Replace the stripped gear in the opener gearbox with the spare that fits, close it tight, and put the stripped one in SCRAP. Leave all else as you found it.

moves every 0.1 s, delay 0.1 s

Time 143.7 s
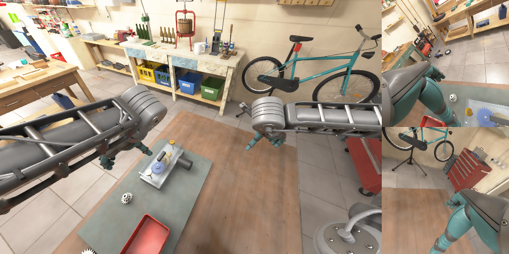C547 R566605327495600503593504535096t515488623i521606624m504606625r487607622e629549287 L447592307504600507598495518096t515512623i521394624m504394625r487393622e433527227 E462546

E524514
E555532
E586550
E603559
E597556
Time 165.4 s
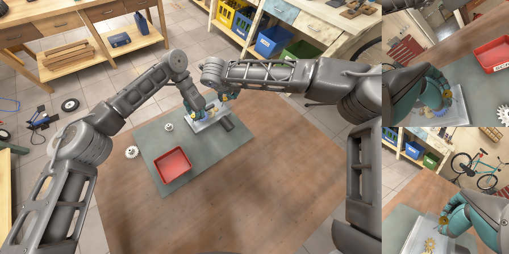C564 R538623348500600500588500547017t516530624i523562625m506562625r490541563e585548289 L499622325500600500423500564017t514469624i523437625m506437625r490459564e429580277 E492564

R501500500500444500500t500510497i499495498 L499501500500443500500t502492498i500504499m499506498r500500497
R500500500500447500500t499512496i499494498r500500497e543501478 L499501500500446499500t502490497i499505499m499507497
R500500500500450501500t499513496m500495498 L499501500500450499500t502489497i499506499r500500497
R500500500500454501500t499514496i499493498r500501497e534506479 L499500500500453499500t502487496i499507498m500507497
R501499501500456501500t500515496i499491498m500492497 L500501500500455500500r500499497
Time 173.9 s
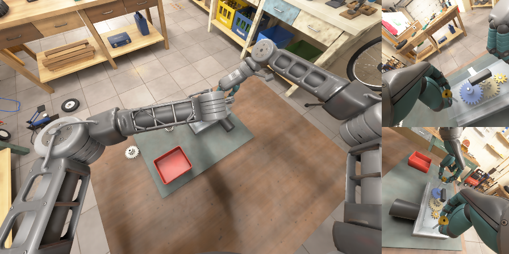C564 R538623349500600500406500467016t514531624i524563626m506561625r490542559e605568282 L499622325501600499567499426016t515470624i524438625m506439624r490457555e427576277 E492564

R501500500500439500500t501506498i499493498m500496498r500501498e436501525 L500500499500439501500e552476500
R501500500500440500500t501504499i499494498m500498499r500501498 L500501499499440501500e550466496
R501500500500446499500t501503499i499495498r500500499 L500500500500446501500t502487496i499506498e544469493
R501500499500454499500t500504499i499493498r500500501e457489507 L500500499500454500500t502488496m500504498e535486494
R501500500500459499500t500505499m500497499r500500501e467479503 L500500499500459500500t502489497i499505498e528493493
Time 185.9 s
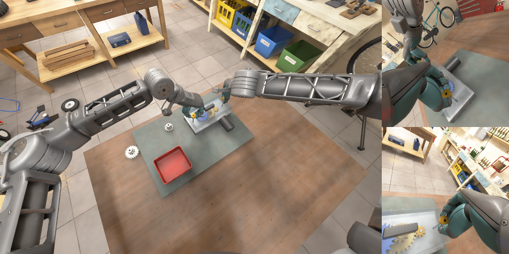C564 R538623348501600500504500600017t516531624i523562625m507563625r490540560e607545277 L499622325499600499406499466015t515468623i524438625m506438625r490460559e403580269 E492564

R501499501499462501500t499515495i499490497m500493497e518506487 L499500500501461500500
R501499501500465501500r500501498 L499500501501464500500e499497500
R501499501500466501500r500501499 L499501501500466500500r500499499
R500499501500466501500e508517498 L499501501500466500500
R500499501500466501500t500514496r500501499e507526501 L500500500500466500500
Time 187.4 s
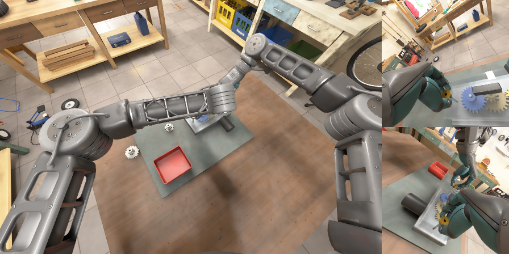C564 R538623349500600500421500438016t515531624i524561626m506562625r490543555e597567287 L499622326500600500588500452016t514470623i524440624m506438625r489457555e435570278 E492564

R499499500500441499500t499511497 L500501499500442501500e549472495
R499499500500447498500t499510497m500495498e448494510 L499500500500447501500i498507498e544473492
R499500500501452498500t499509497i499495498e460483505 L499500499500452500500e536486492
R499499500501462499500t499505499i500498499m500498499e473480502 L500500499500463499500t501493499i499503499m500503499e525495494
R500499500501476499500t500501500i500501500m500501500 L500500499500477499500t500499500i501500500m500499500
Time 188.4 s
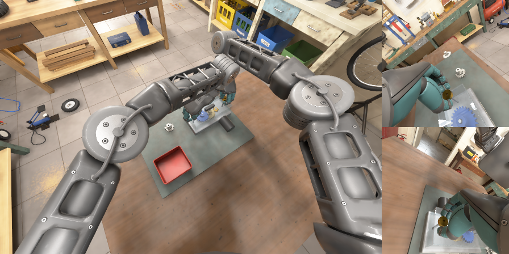C564 R537622349499600500521500402030t516524624i524569625m507569625r490542557e566562295 L499622325499600500582500557028t514475624i524432625m506431625r489458557e462559274 E492564

Ri500501500m500502500r500499506 Lr501501505
Rr500500504 Lr500501505
R500501500500504499500r500500503 L500500500500504500500t500500501r500501504
R501501501500522499500 L500501500500522499500r500501503e485496503
R501501501500543500500e520502499 L500500499500542499500e470500508
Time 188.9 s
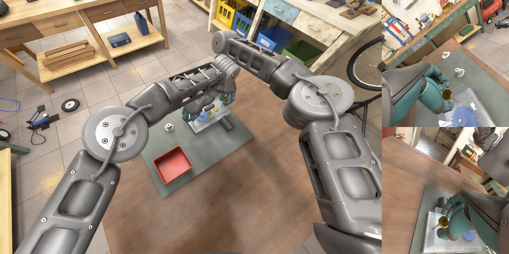C564 R538622349501600500515500401034t515522624i524571625m507571626r490540565e566562295 L499622325499600500585500552033t515477624i524429625m506429625r490459565e462559274 E492564

R502500501500554500500 L500499499500553499500e460506509
R501499500500556500500 L501499500500556499500i499500501e456510507
R500499500500556500500 L500500501501556499500e456508505
R500500500500556500500 L500500501501556500500
R500500500500556501500e561499475 L500500500501555500500
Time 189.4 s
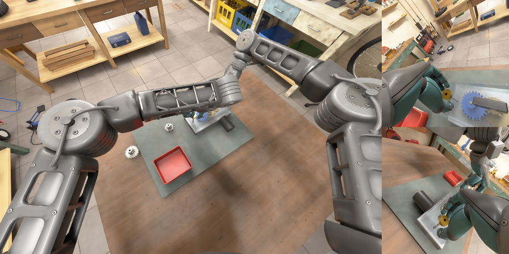C564 R538622349502600500428501430034t515522624i524571625m507571626r490540566e585561291 L499622325501600500592499460033t515477625i523429626m506429625r490460566e443561278 E492564

R500499500501556501500 L499500499500555500500
R500499499501556500500e549489470 L499500499500555500500
R500500499501554500500 L499501499500553500500
R500500499501548501500e526480477 L499500500500547499500
R500500499501541501500 L500501500500541499500
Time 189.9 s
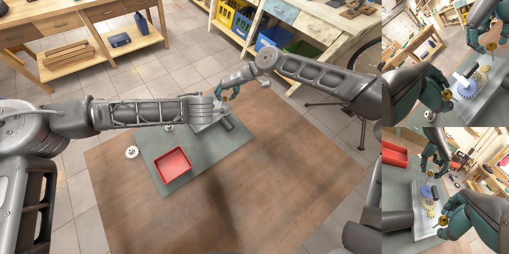C564 R538623349502600500402502521034t515522624i524571625m507571626r490540566e611557278 L499622325500600500519500402033t515477625i523429626m506429625r490460566e419557275 E492564

R500499500501538501500e505471487 L500500500500537499500
R500500500500534500500 L500500500500534499500
R500500500500531500500e493471495 L499499500500531499500
R500500500500529500500e493480497 L499500500500529500500
R500500499500529500500e495489499 L499500501500528500500
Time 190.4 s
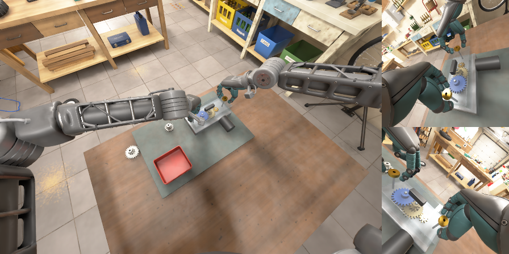C564 R538623349501600500433500574034t515522624i524571625m507571626r490540566e613543272 L499622325500600500457500410033t515477625i523429626m506429625r490460566e405560270 E492564

R500501499500532500500e498501502 L500501500500530500500
R499500500500534500500e499511506 L499500501501533499500
R500500501501535500500t500504500i500496500m500496500e498517509 L500500500501535499500t500496500i500505500m500503500
R500499501501537500500t500505500i500495500m500494500e495519512 L500499500500536500500t500494500i500506500m500505500
R500499501501538500500t500505500i500495500e495512509 L500500500500538500500t500494500i500507500e507532504
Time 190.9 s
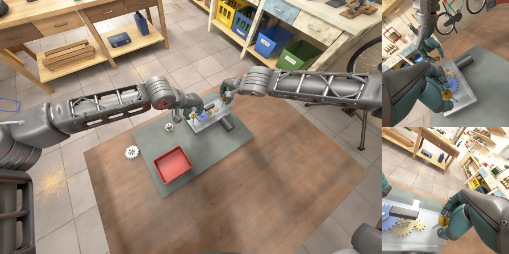C564 R538623348501600500485500599030t515524624i524569626m507569626r490540566e612544273 L499622325500600500415500448029t515475625i523432626m506431625r490460566e400563268 E492564

R500500500500539500500t500504500i500494500m500494500 L500500501501540500500t500495500i500505500m500505500e513546505
R500500500500544499500t500504500 L499501500501544500500t500499500i500502500m500502500e525547508
R499499500500548499500t500502499i500498499m500498499 L500499501501548500500t501494498i500504498m500502499r500500499
R499500500500536500500t501508498i499496499m499497498r500500499 L500500501500537500500t501488496i499507497m500504498r500500497
R499500500500517500500t502515496i499494498m499495497r500500497 L500499500500517500500t501485495i499509497m500506497
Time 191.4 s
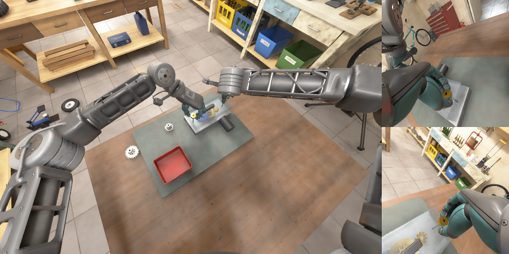C564 R538623348500600500558500582019t514529624i524563625m507562625r490540566e599546282 L499622325500600499402500521018t516469624i524437625m506436625r490460565e410581272 E492564

R500500501500495500500t503517495i499493498m499493497 L500500500501495500500t500485495r500500497
R500500501500479500500t503514496i499493498m500493498r500500497 L500500500500479500500t500487496m500505498r500500497
R501500501500466500500t504515496i499493498r500500497e526499485 L500500500500466501500t500491497i499506498m500503499
R500500501500458500500t502515495i499492497 L500500500500458501500r500500497
R500500501500455500500r500500497 L500500500500455500500t501489497i499506499m500504499
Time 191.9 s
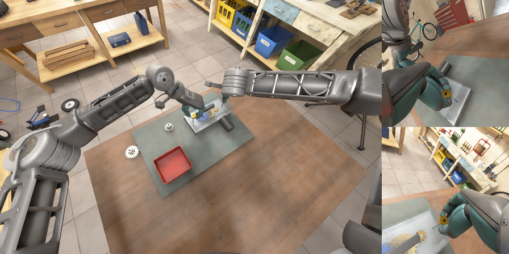C564 R538623348501600500534500594015t515530624i524562625m506560624r490540561e602546281 L499622325500600500400500494016t515469624i524438625m506437624r490460561e407581271 E492564

R500500501499455501500t500512496i499494498m500497498e529508481 L500500501500456500500t502487497m500505499r500499497
R499500501499457501500t500510498i499495499m500498499r500501497 L499500501500457500500t502485496i498508498m500506498
R499499501500460501500m500497499 L500500501500460500500r500499498
R500500500500463500500r500501498 L499500501499463500500t501487496i498507498m500505498r500499499
R500500500500466500500r500501499e507507496 L499500501499465500500t501489497i499506498m500504499r500499499
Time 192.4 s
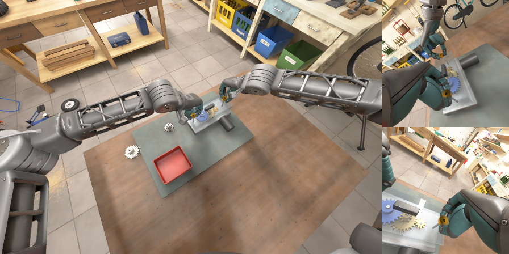C564 R538622349500600500459500591016t514531624i524563625m506561625r490541557e615550272 L499622325500600500431500427016t515468624i524438625m506437624r490459557e400575268 E492564

R499500501500466500500t500508498m500497499r500501499 L499500501500466500500t501492497i499505498m500502499r500499499
R499500500500465501500t499506498i499496499m500498499r500502499e504524502 L499500501500465500500t501492498r500499499
R499500500500465501500t499505499r500501500 L499500501500465500500t501493498i499505499
R500500500500463500500t500504499i499497499m500499500 L499500501500464501500t501488496i499507498m500504498
R499499500500459500500r500499502 L500500501499460501500t501486496m500505499
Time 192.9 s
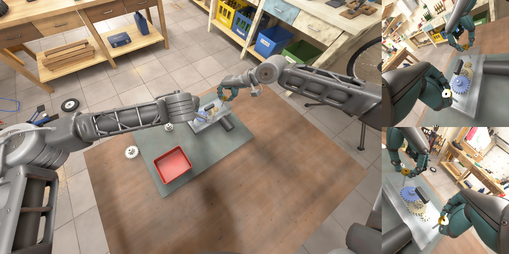C564 R538622349500600500414500551017t514530624i524563625m506561625r490543556e618558272 L499622325501600500487500401017t516469624i524438625m506437624r490457556e406574271 E492564

R499500500499456500500 L500500501499457500500t500485495i498508497m500505498
R499500500500452500500t500505499i500495499m500498499 L500500501500452500500e541502511
R500499500500447500500t500506499m500497499 L500500500499448501500t501484495i498507498e548486511
R500499500500445501500t500507498r500500499 L500500500499445501500t501486496i499506498m500503499e550472509
R500500500500444500500t499503499i499497499m500498499 L499499500499444501500t502485495i499507498m500505499
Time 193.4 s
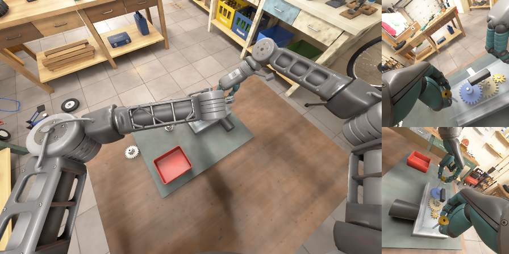C564 R538622349501600500405501469016t514531624i524563626m506562625r490542558e605566282 L499622325501600499565499424016t515469624i524439625m506437624r490457556e426573277 E492564

R500500500500444500500t499502499m500499499r500500501 L499499500500444501500
R501499500500444499500 L499500499499445501500
R501499500500450499500i500496499r500499502e447497513 L500500500500450501500e542469495
R501500500500456499500t501507498i499494498m500496499r500500501 L500499500500456501500e537474493
R501500499500460499500t502512497i499492498m500494498r500500499e465487504 L500499499500460500500e530487494
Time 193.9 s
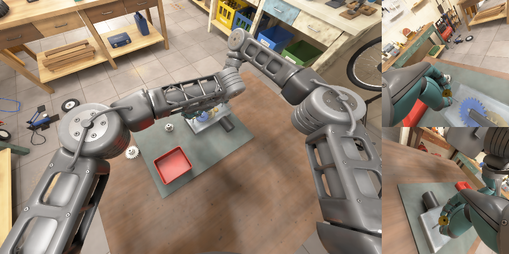C564 R538622349500600500470500405017t513531624i524563625m506562625r490542559e577568293 L499622325500600500599500510015t516468624i524438625m506437625r490457556e450563277 E492564

R501499500500464499500t502511497r500501498e472481502 L500499499499464500500e525494493
R501499500500469499500t502509498i499495499m500496499r500501498e480481500 L500500499499470500500e521497494
R501500500500481500500i499494498m500496498r500501498 L500500499500482500500
Rt502506499i499495499m500497499 L500501500500493499500
Rt502505499i499496499
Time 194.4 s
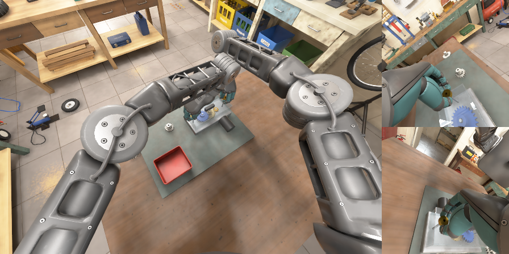C564 R538622349500600500520500402016t512531624i524562625m506562625r490543556e565561295 L499621325500600500582500557015t516468624i524438625m506437625r490457556e462559274 E492564

Lt501486496
Rm500498499 Lt500487497i498507498m500504498
R501500500t503505499i500497499r500500501 L500500499t500489497i498506498
R501499500t503504499r500499501 L500499499t500487496i498507498
R501498501r500499502 L500498499t500487496
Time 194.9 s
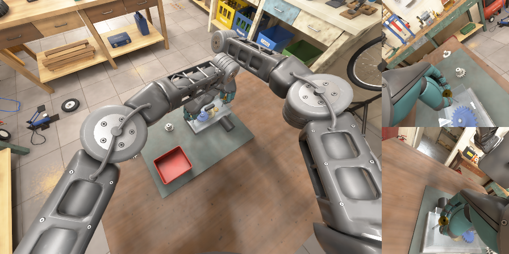C564 R538622349500600500521500402017t513530624i524563626m506562625r490543556e565561294 L499621325501600500582499557016t516469624i524438625m506438624r490457556e462559274 E492564

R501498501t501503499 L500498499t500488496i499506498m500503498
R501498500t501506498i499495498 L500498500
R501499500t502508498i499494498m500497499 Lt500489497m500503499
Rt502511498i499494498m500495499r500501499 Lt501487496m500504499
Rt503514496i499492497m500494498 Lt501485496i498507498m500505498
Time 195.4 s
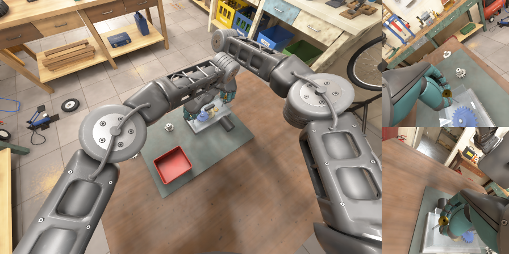C564 R538621349500600500520500402016t513530624i524562625m506561625r490542558e565561294 L499620325501600500582499557016t515469624i524438625m506437624r490457556e462559274 E492564

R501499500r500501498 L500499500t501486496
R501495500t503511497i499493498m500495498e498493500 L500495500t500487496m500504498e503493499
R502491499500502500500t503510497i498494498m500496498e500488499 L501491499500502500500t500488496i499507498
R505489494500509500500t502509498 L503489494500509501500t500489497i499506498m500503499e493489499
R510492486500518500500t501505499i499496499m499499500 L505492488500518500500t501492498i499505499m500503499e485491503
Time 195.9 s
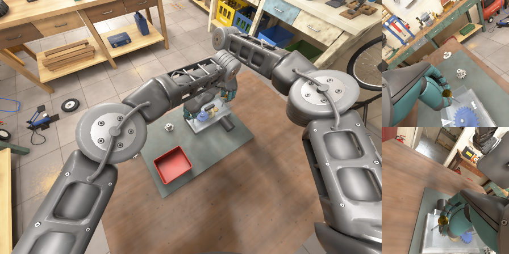C564 R538619349500600500518500402015t514531624i524562625m507560624r490543556e564558294 L499618325501600500583499555016t515468624i524438625m506437624r490457556e462556274 E492564

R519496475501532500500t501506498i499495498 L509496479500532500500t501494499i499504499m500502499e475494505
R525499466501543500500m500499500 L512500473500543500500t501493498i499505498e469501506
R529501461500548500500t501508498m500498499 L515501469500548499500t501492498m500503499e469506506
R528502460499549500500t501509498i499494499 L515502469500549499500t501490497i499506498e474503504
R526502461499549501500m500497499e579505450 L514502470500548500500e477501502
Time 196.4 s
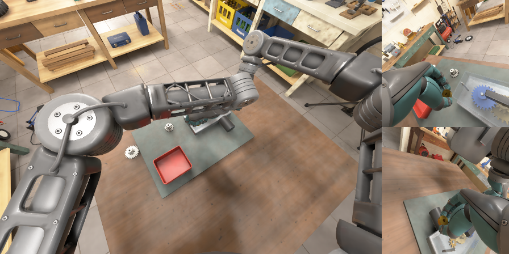C564 R549617333501600501454501411016t514531624i523563625m506560625r490543556e595550286 L505617313501600500600499491016t515469624i524438625m506437624r490457556e450555276 E492564

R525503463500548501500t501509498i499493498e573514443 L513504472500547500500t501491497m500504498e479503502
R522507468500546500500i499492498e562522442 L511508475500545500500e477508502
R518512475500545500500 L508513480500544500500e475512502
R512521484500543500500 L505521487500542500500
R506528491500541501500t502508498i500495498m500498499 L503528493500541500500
